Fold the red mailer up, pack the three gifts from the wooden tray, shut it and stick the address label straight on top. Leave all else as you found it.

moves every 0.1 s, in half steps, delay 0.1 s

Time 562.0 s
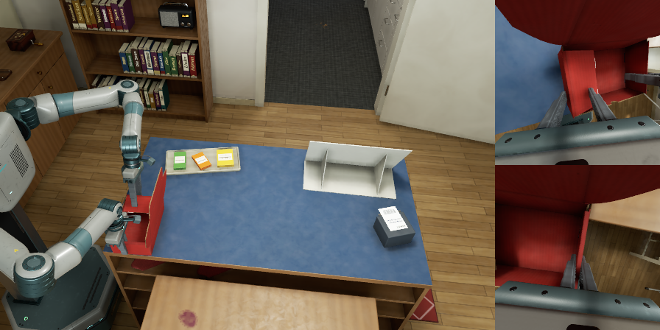C546 R375849473500600500492500400009e344759397 L379837527498595469493469405055e361770631

L499518504540500498495
L499526504550500496500
L499528504550500496491
L499530507534500498500
L499532507518500499496
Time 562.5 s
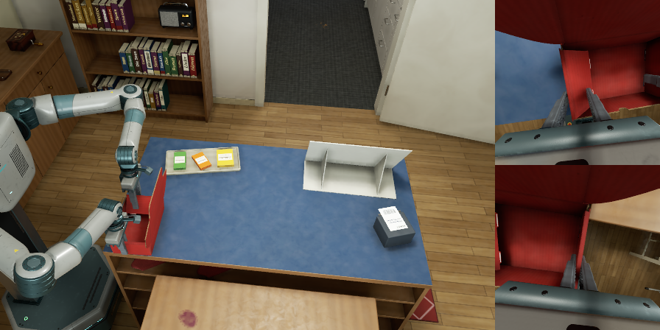C546 R375849473500600500492500400009e344759397 L379842527500600497493497400044e369766613

L498536510
L497536508
L499524507
hold
hold
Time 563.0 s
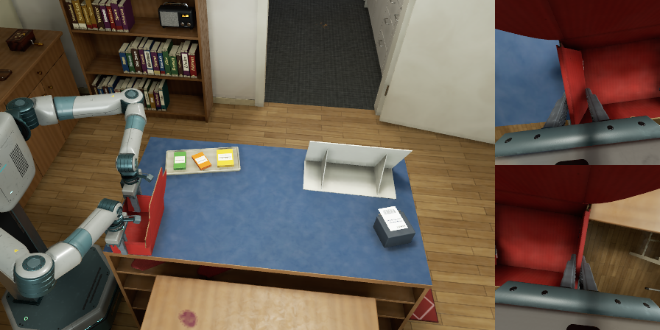C546 R375849473500600500492500400009e344759397 L379847529500600500493500400040e369769612

hold
L497500506
L498500510500500500484
L498498513
L498494513500500500490
L500492511500500500487
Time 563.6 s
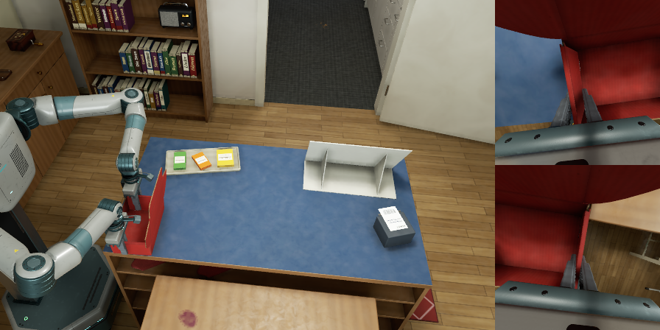C546 R375849473500600500492500400009e344759397 L379848530500600500493500400019e369769614

L499492507
hold
hold
hold
L499498501501500499493
L499498501501500499494
